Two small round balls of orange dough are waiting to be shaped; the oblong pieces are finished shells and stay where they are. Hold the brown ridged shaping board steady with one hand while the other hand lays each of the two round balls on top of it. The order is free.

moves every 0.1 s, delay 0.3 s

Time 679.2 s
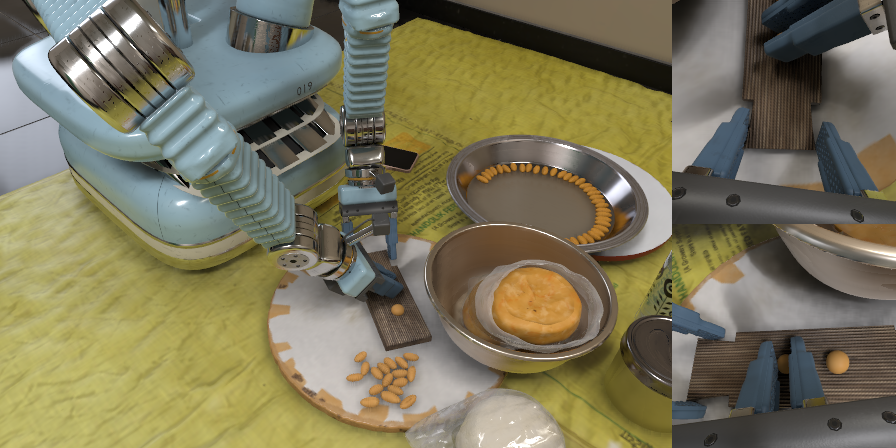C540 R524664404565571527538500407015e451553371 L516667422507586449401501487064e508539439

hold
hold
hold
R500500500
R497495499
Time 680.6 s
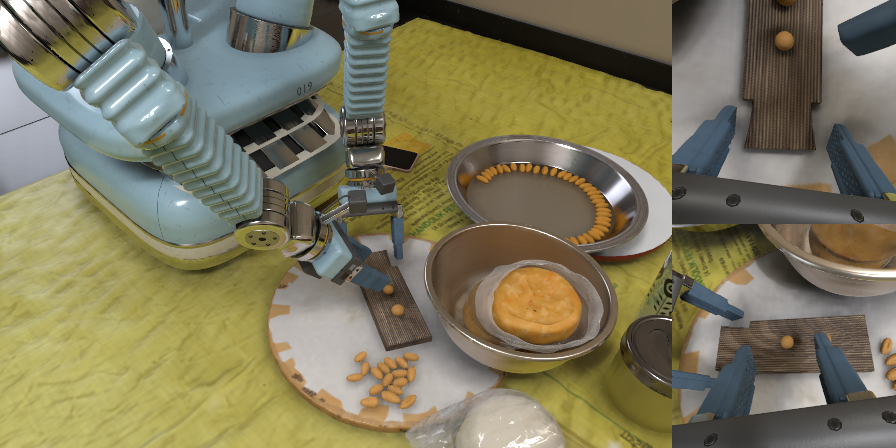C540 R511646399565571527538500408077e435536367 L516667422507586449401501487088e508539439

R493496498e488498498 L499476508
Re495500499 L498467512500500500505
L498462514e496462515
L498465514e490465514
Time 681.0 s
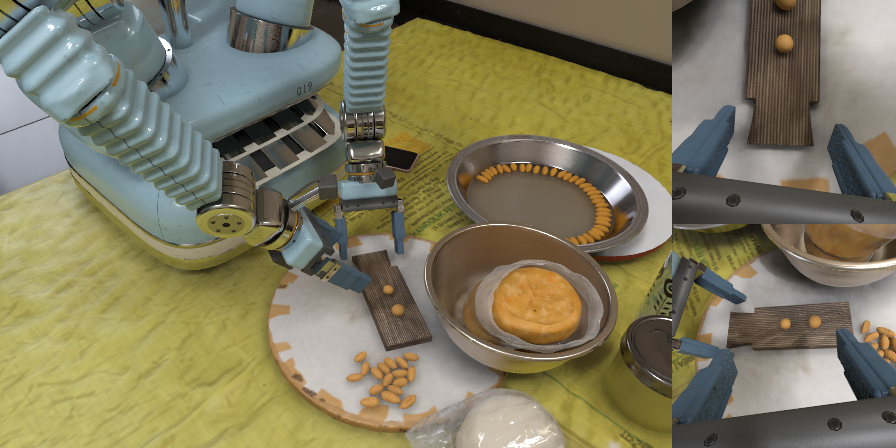C540 R505641396565571527538500407094e426533366 L516661424507586449401501487088e508533441

L498474511e490473511
L499483508e495482509
L500492505e499490505
Le500496502
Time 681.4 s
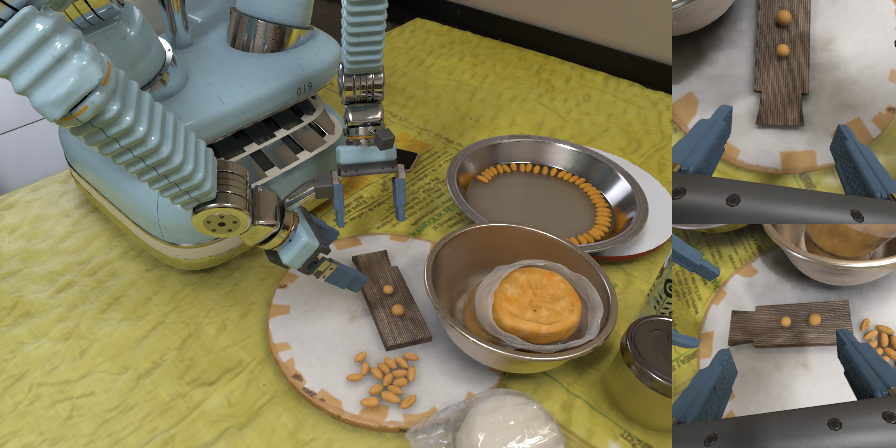C540 R504641396565571527538500408094e426533366 L515647430507586449401501487093e505518446

L500500500
hold
hold
hold
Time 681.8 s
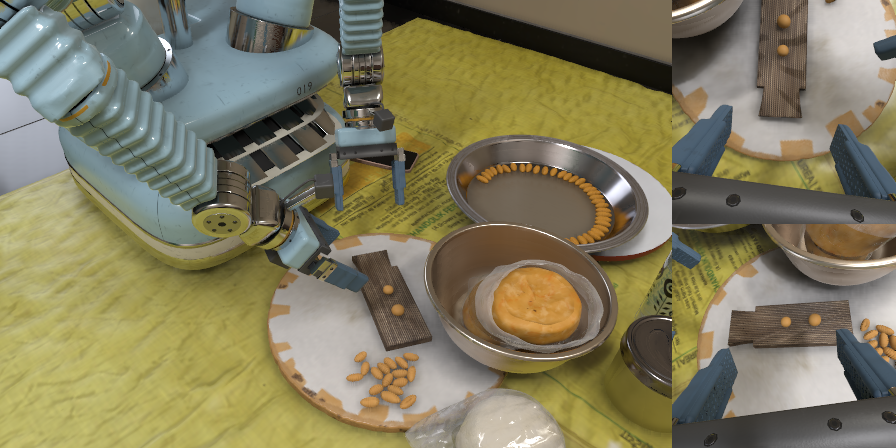C540 R505641396565571527538500408094e426533366 L515644431507586449401501487093e505516448

hold
hold
hold
hold
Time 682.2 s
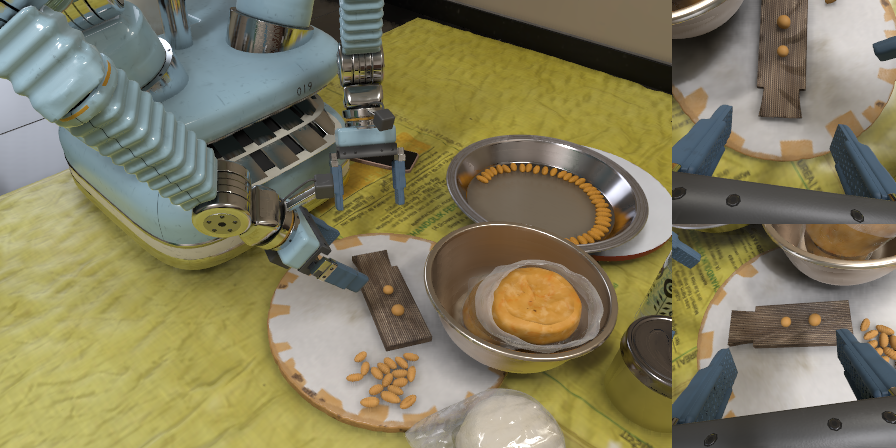C540 R505641396565571527538500408094e426533366 L515644431507586449401501487093e505516448

hold
hold
hold
hold
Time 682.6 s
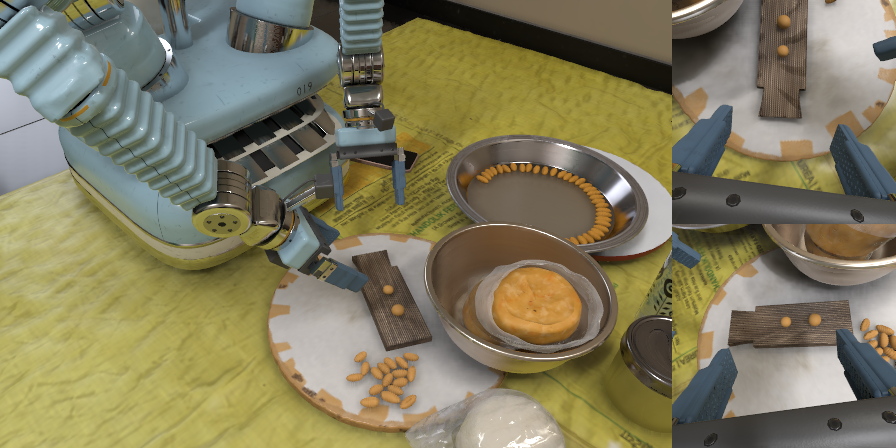C540 R505641396565571527538500408094e426533366 L515644431507586449401501487093e505516448

done
